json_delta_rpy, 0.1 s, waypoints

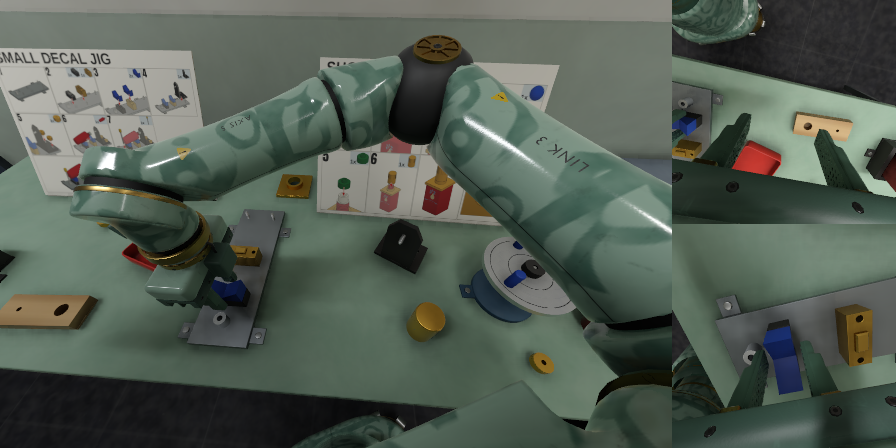R 420 99 850, 0 -1 -100, 93 -37 0, 36. L 397 319 986, 0 0 -100, 38 93 0, 70. Base. Camera 213 -23 1208, 61 -19 -77, -31 -95 0

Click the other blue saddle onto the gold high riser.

{"right": {"position": {"x": 0.7, "y": -0.1, "z": 9.1}, "rotation": {"roll": 0.1, "pitch": -0.1, "yaw": 0.0}}, "left": {"position": {"x": 5.2, "y": -1.4, "z": 9.5}, "rotation": {"roll": -0.4, "pitch": -0.4, "yaw": 0.0}, "grip": 0.40}, "base": {"forward": 0.1, "left": -0.8, "turn_left": 0.0}}
